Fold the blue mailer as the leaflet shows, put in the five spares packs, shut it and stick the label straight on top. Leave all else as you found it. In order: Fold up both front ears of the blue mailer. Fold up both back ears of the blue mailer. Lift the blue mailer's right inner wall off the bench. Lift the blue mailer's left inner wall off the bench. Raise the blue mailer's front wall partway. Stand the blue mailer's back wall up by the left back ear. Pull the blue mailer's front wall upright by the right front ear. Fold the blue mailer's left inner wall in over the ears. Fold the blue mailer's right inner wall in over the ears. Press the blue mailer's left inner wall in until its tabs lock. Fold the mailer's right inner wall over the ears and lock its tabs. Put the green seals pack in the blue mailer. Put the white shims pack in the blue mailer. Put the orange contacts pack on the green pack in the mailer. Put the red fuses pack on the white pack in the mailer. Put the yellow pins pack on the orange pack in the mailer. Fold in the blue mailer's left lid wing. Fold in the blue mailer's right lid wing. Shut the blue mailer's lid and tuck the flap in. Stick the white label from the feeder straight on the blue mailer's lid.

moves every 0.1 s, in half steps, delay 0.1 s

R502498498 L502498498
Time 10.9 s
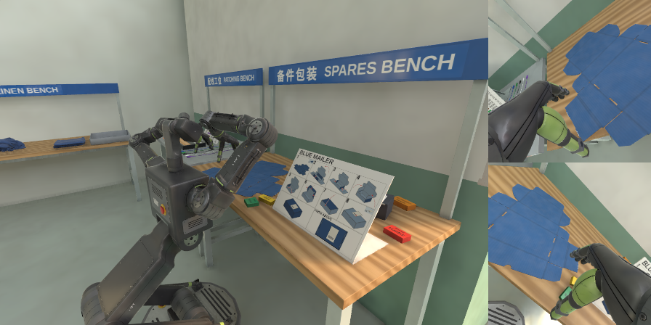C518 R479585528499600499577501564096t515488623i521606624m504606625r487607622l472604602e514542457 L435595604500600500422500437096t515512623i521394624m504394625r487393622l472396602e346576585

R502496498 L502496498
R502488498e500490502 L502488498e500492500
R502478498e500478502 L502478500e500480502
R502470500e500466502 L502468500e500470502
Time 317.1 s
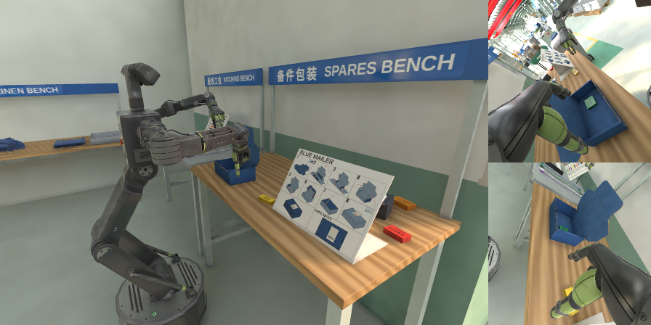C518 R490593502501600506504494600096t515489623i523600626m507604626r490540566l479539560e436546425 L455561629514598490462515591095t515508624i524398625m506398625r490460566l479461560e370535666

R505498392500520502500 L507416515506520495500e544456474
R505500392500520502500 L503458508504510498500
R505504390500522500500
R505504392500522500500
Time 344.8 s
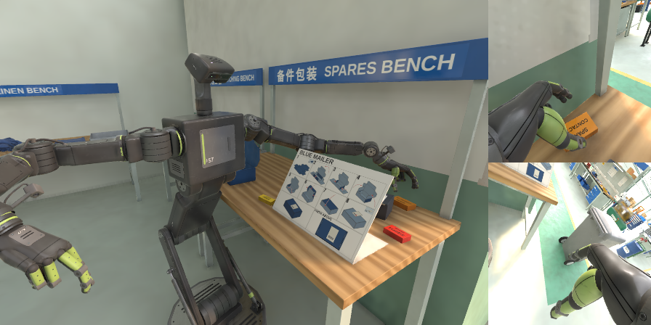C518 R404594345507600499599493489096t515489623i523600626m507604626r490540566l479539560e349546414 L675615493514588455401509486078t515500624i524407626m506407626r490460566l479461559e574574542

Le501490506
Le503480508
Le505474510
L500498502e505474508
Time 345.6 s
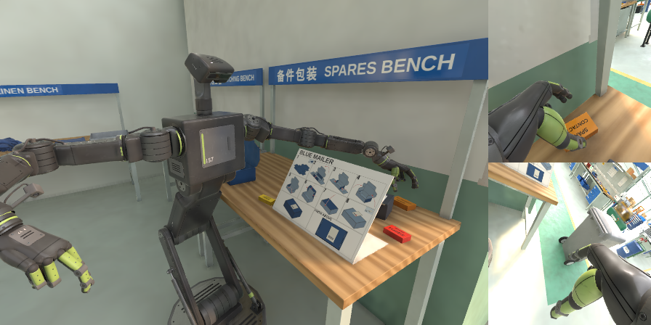C518 R404594345507600499599493489096t515489623i523600626m507604626r490540566l479539560e349546414 L675615493514588455401509486078t515500624i524407626m506407626r490460566l479461559e576565545

Le504478502
Le502478502
Le506478499
hold
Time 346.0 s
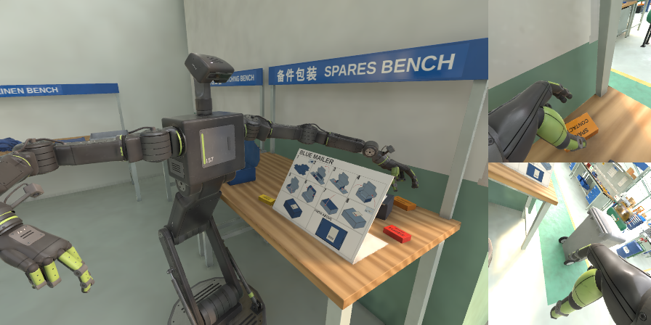C518 R404594345507600499599493489096t515489623i523600626m507604626r490540566l479539560e349546414 L675615493514588455401509486078t515500624i524407626m506407626r490460566l479461559e577561545

Le504480498
hold
hold
hold
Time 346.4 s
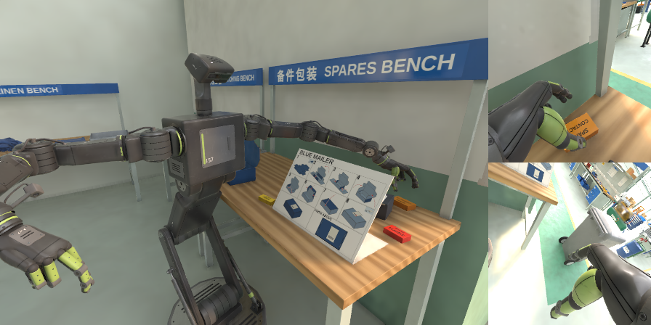C518 R404594345507600499599493489096t515489623i523600626m507604626r490540566l479539560e349546414 L675615493514588455401508486078t515500624i524407626m506407626r490460566l479461559e577558545

L500532498502492504500
L500564496503486508500e509518463
L501566494503490506500
L502548498504494502500
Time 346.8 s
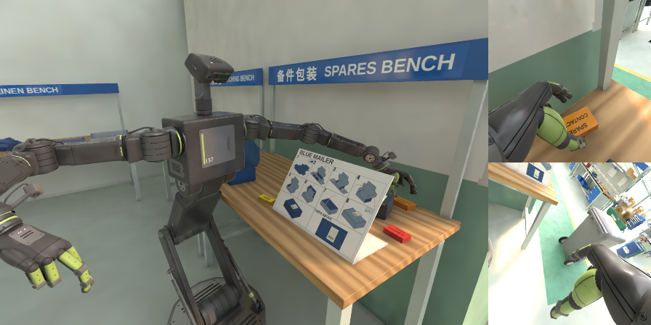C518 R404594345507600499599493489096t515489623i523600626m507604626r490540566l479539560e349546414 L675625493513589457402505480078t515500624i524407626m506407626r490460566l479461559e578561539

L500542502
L498534502
L498520502
hold
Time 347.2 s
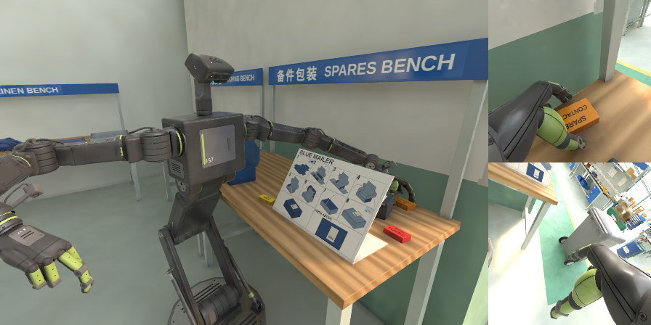C518 R404594345507600499599493489096t515489623i523600626m507604626r490540566l479539560e349546414 L675633493513590458402505479078t515500624i524407626m506407626r490460566l479461559e578565535

hold
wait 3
L498496500
hold
hold
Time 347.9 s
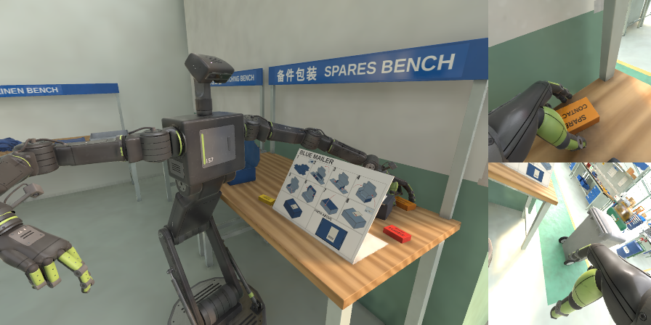C518 R404594345507600499599493489096t515489623i523600626m507604626r490540566l479539560e349546414 L675632493513590458402505479078t515500624i524407626m506407626r490460566l479461559e578565536

hold
Lt500495500i500503500m500504500
hold
Li500503500m500504500
Lt500496500i500503500m500505500
Lt500496500i500503500m500505500
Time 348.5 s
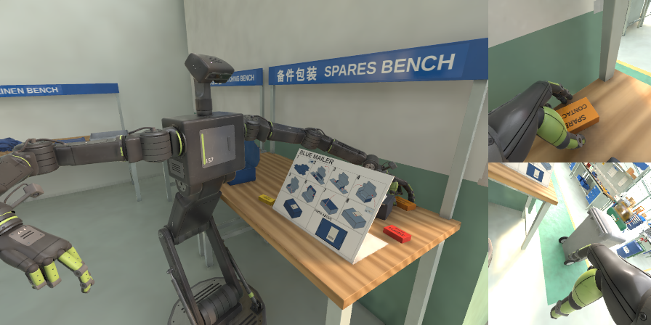C518 R404594345507600499599493489096t515489623i523600626m507604626r490540566l479539560e349546414 L675632493513590458402505479070t515495624i524410626m506411626r490460566l479461559e578565536

Lt500496500i500503500m500505500
Lt500496500i500503500m500505500
Lt500496500i500503500m500506500
Lt500496500i500503500m500506500
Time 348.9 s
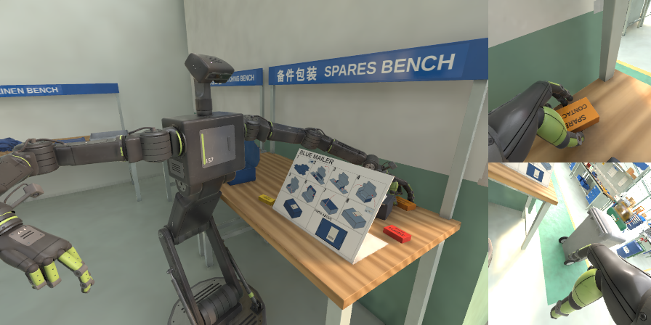C518 R404594345507600499599493489096t515489623i523600626m507604626r490540566l479539560e349546414 L675632493513590458402505479060t515491625i524414626m506418626r490460566l479461559e578565536

Lt500496500i500504500m500506500
Lt500496500i500504500m500506500
Lt500501500i500504500m500506500
Li500504500m500506500
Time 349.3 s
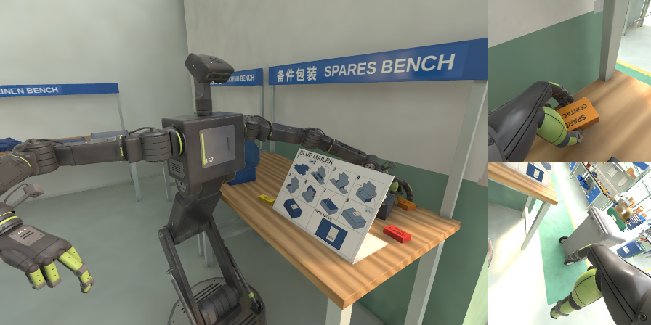C518 R404594345507600499599493489096t515489623i523600626m507604626r490540566l479539560e349546414 L675632493513590458402505479051t515487625i524418626m506425626r490460566l479461559e578565536

Li500505500m500501499
Li500505500
Li500506500
Li500506500
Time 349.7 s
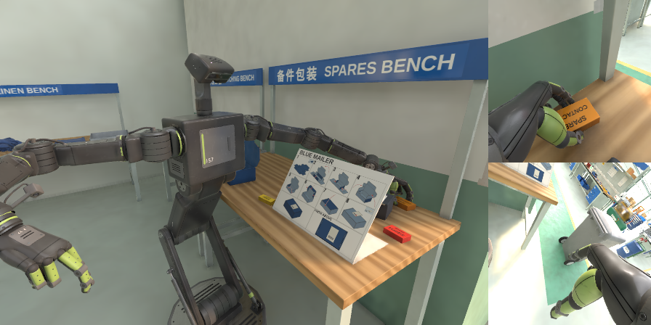C518 R404594345507600499599493489096t515489623i523600626m507604626r490540566l479539560e349546414 L675632493513590458402505479050t515490625i524424626m506426625r490460566l479461559e578565536

Lt500499500i500502500
Lt500492499i500503499m500503499r500500499
Lt501484498i499506498m500506498r500500497l500500498
Lt501480498i499509498m500508498
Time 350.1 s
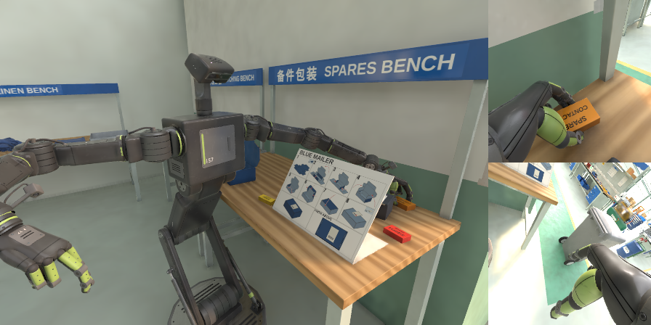C518 R404594345507600499599493489096t515489623i523600626m507604626r490540566l479539560e349546414 L675632493513590458402505479047t515488624i524426626m506427625r490460566l479461559e578565536

Lt501483498r500500497l501500497
Lt501482498i499511498m500509498r500500497
Lr500500497l501499498
Lr500500497l500500498
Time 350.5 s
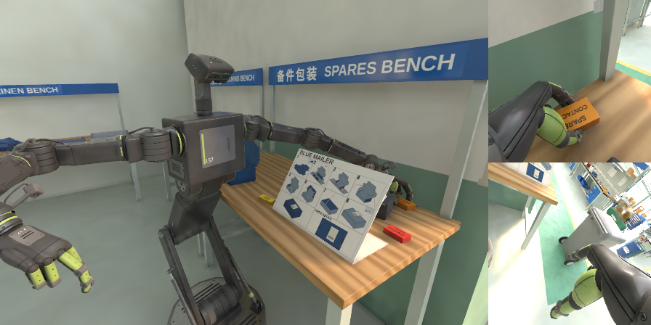C518 R404594345507600499599493489096t515489623i523600626m507604626r490540566l479539560e349546414 L675632493513590458402505479045t515487624i524426625m507428625r490460561l479460555e578565536

hold
Lr500500497l500500498
L498482502
L498458502
L496432502r500499498l500499498
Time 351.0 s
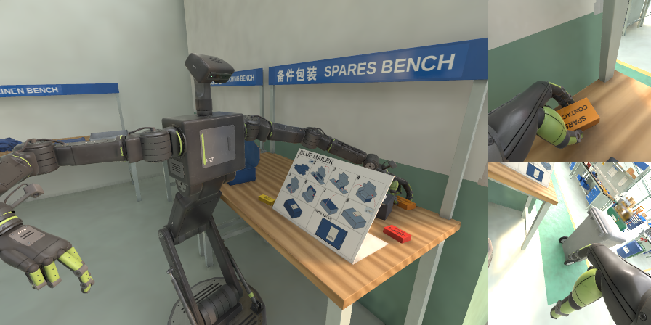C518 R404594345507600499599493489096t515489623i523600626m507604626r490540566l479539560e349546414 L675629493513590458402505479045t515487624i524427625m507428625r491460558l479460553e578563538

L488416503498504500500
L477404506498506500500
L469396507500506500500t502481498r499499499l500499499
L465394507500506502500
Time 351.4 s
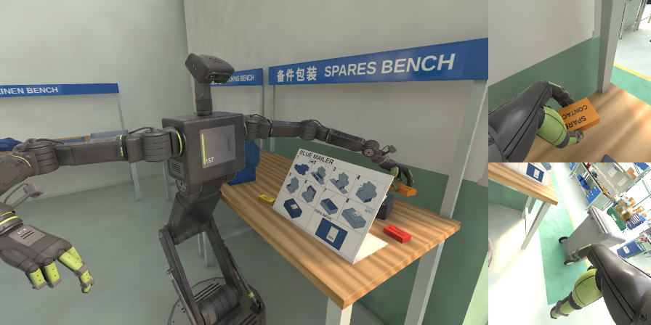C518 R404594345507600499599493489096t515489623i523600626m507604626r490540566l479539560e349546414 L671609494513590458402505481045t515487624i524427625m507428625r490459557l479459551e576554549

L465392507500508502500e482462547
L461394505500510502500t502481497r500498499e480466542
L456396500500510500500
L450400498500512500500
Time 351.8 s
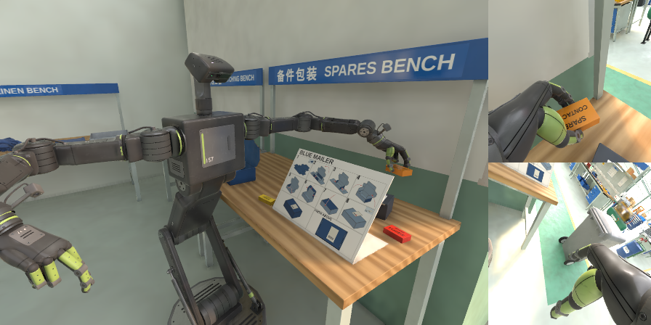C518 R404594345507600499599493489096t515489623i523600626m507604626r490540566l479539560e349546414 L663587495510590457401505487045t515487624i524427625m507428625r490457556l478459551e572548558

L444400493500514502500
L441404491498516502500
L441406489498516502500
L439408485500516502500
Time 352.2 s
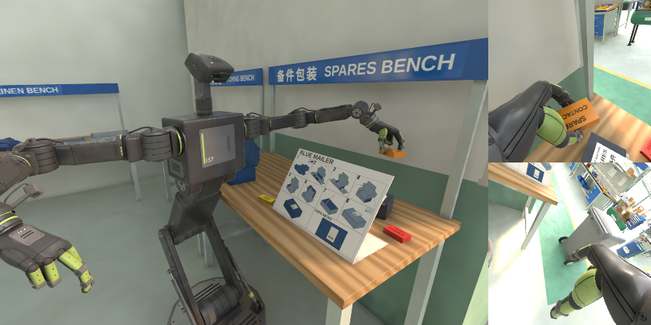C518 R404594346507600499599493489096t515489623i523600626m507604626r490540566l479539560e349546414 L651567493506590456400505497045t515487624i524427625m507428625r490457555l478459551e568545564

L435412480500518500500
L428428470500520500500
L420450453500524502500
L413464440500528502500
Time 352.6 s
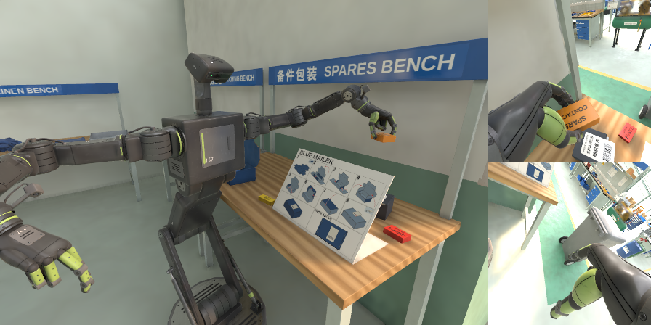C518 R404594346507600499599493489096t515489623i523600626m507604626r490540566l479539560e349546414 L638553489501590456400505508045t515487624i524427625m507428625r490457555l478459551e567544565

L413468436500528502500
L413472436500528502500
L413478434500528500500
L413486434500528500500e507490485
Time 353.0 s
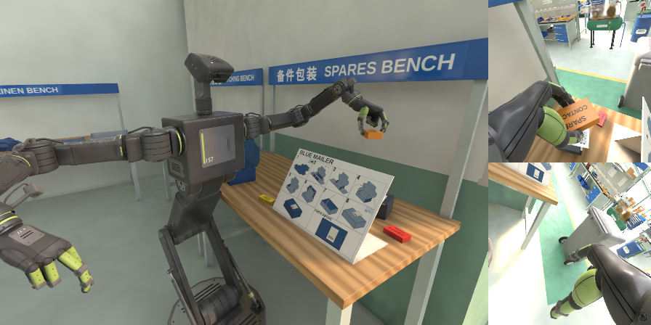C518 R404594345507600499599493489096t515489623i523600626m507604626r490540566l479539560e349546414 L616546474491590457405505531045t515487624i524427625m507428625r490457555l478459551e569543563

L413494434500528502500e509488483
L413498434500528502500
L413502432500526500500t503481497
L419502437498524500500
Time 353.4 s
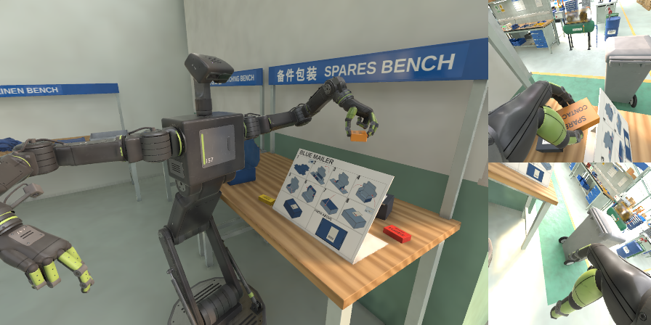C518 R404594345507600499599493489096t515489623i523600626m507604626r490540566l479539560e349546414 L599546461483590460412504547045t515487624i524427625m507428625r490457555l478459551e571541559

L429502444498522502500
L449500462500516502500
L477500484500508500500
hold
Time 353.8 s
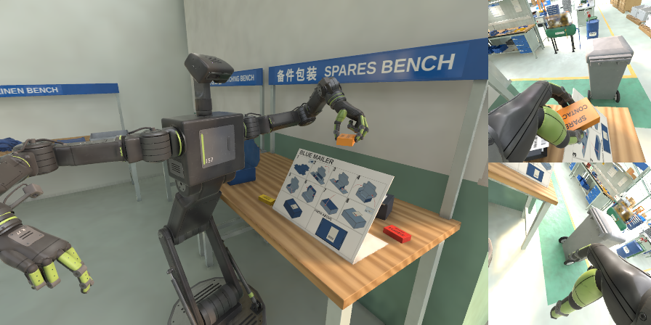C518 R404594345507600499599493489096t515489623i523600626m507604626r490540566l479539560e349546414 L585547451478590462419504559045t516487624i524427625m507428625r490457555l478459551e574540553

L502498504
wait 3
L502498502
hold
hold
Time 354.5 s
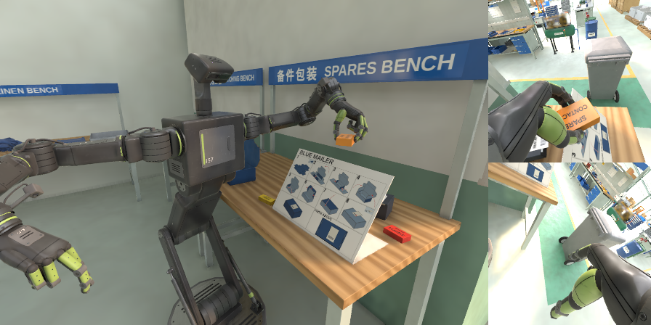C518 R404594345507600499599493489096t515489623i523600626m507604626r490540566l479539560e349546414 L586547451478590462419505559045t516487624i524427625m507428625r490457555l478459551e574540553

hold
B500499501
B500498505
Lt501481497i499510498 B501496512
B501493519
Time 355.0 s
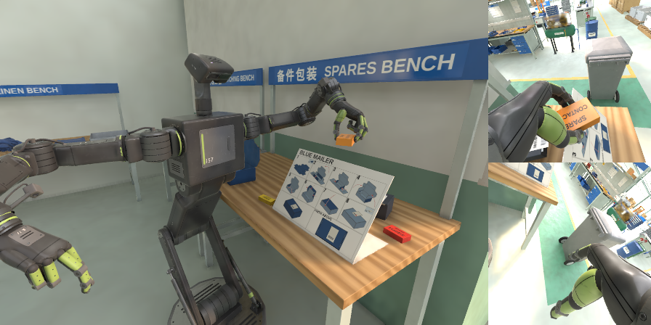C518 R405594345507600499599493490096t515489623i523600626m507604626r490540566l479539560e350546412 L586547452478590462419505558045t516487624i524427625m507428625r490457555l478459551e573540554

B502491525
B502489531
B503486537
B503484543
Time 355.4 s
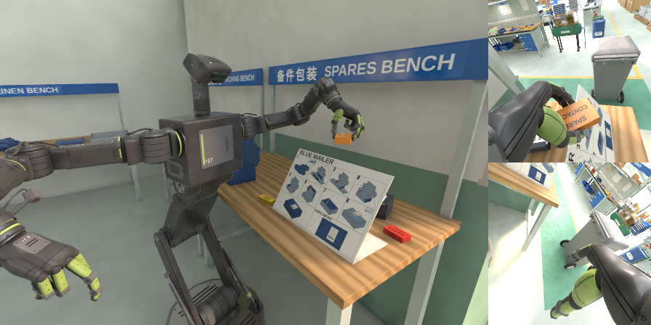C518 R413594339507600500600493497096t515489623i523600626m507604626r490540566l479539560e353546403 L586547458480590461415505553045t516487624i524427625m507428625r490457555l478459551e567540558

B504482548
B504481553
B504479558
B505477563
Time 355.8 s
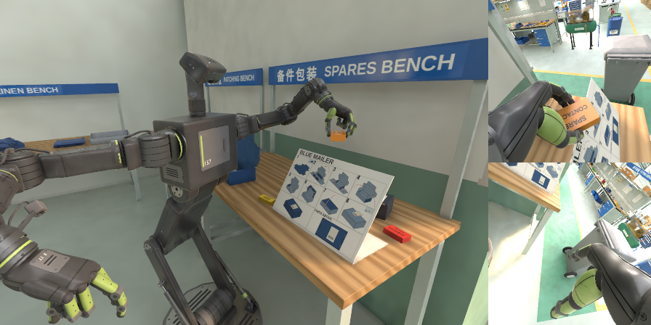C518 R433594326507600501599493513096t515489623i523600626m507604626r490540566l479539560e366546377 L585547472487590458408505538045t516487624i524427625m507428625r490457555l478459551e546540569

B506475567
B506474571
B506473574
B506472578
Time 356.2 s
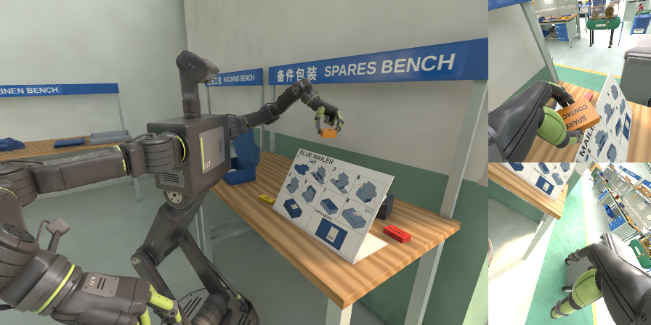C518 R461594316507600502594493533096t515489623i523600626m507604626r490540566l479539560e385546351 L579547489496590456402505518045t516487624i524427625m507428625r490457555l478459551e522540577

B507471580
B507470582
B507470584
B507469585
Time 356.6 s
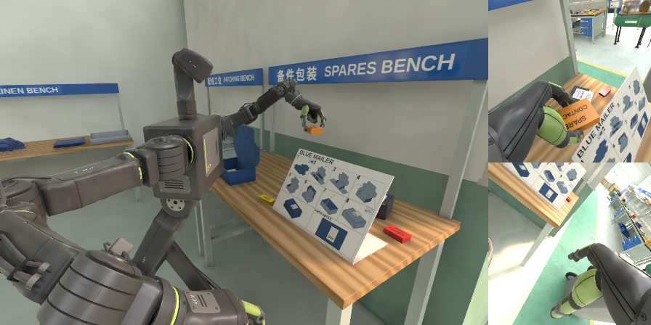C518 R496594311506600504583493555096t515489623i523600626m507604626r490540566l479539560e414546326 L569547508507590456400505494045t516487624i524427625m507428625r490457555l478459551e491540579

B508469586
B508468587
Lt500481497 B508469586
B507469585
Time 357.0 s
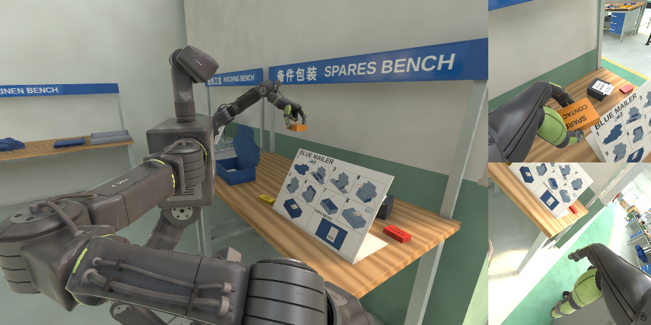C518 R533594315505600505567493574096t515489623i523600626m507604626r490540566l479539560e451546309 L553547524518590460405505469045t516487624i524427625m507428625r490457555l478459551e460540573

B507470584
B507470582
B507471580
B507472578
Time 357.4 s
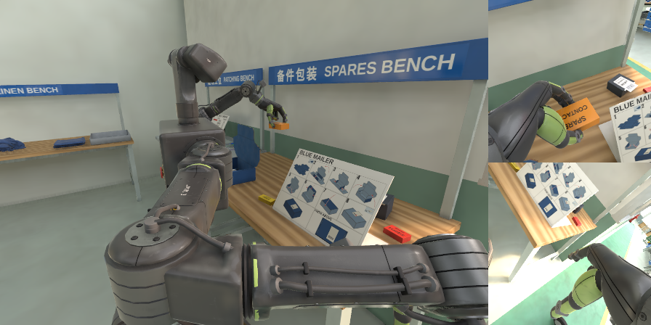C518 R567594328503600506546493588096t515489623i523600626m507604626r490540566l479539560e488546302 L535547536527590465416505446045t515487624i524427625m507428625r490457555l478459551e433540560

B506473575
B506474572
B505475568
B505476563
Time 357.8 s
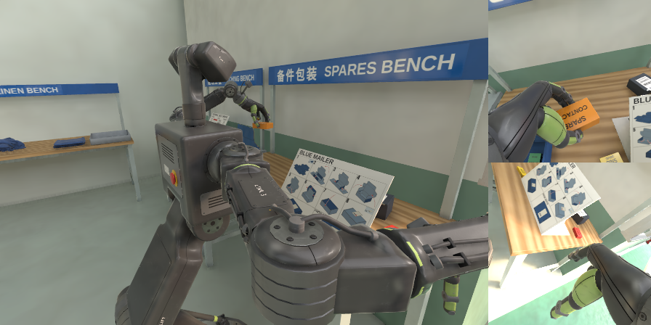C518 R594594347502600507525493596096t515489623i523600626m507604626r490540566l479539560e522546303 L516547542534590472430505429045t515487624i524427625m507428625r490457555l478459551e412540543

Lt503481497i499509498m499509497 B505478559
B504481554
B504483549
B503484543
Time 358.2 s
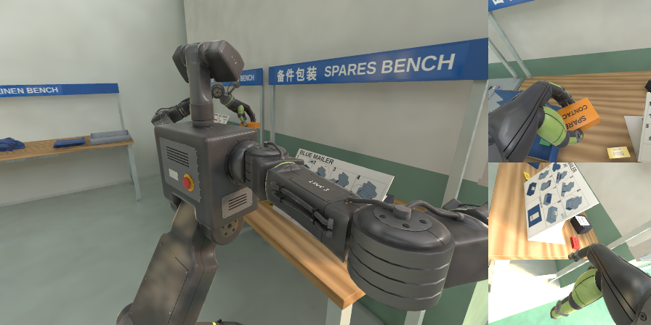C518 R612594365500600507509493599096t515489623i523600626m507604626r490540566l479539560e547546309 L502547543538590479443505418045t516487624i524427625m506428625r490457555l478459551e399540528

B503486538
B502488532
B502491525
B501493519
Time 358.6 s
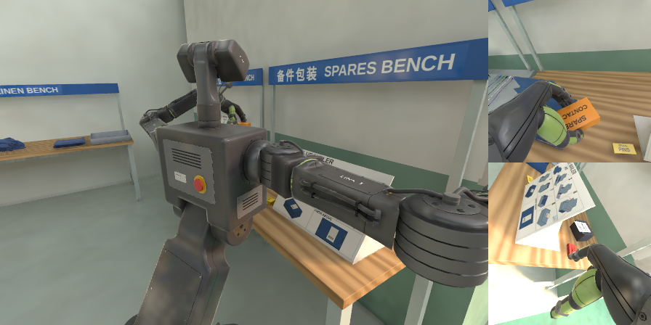C518 R621594377500600507498493600096t515489623i523600626m507604626r490540566l479539560e561546315 L492547543540590483452505412045t516487624i524427625m506428625r490457555l478459551e392540518

B501495513
B500497507
Lt500481498i499509499
hold
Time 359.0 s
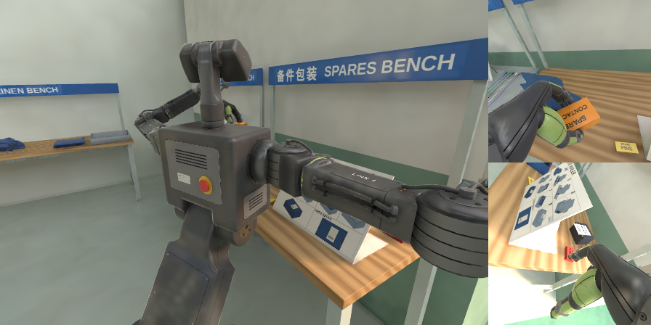C518 R624594382499600507494493600096t515489623i523600626m507604626r490540566l479539560e565546316 L489547543541590484455505411045t516487624i524427625m506428625r490457555l478459551e391540515

hold
hold
R499502508
R508516543500492500500
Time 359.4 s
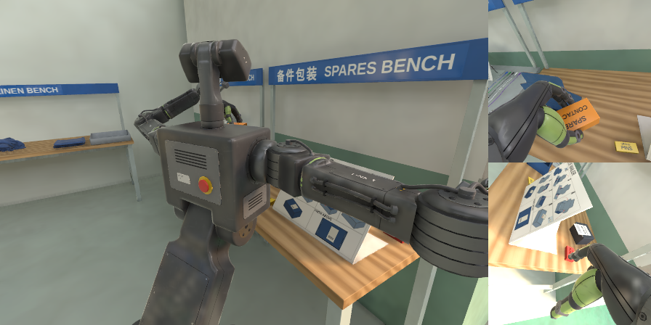C518 R623594382500600507495493600096t515489623i523600626m507604626r490540566l479539560e565546316 L489547543541590484455505411045t515487625i524427626m506428625r490457555l478459551e391540515

R515532580498486500500
R520540600498482500500
R521542602498482500500
R521540602498482498500
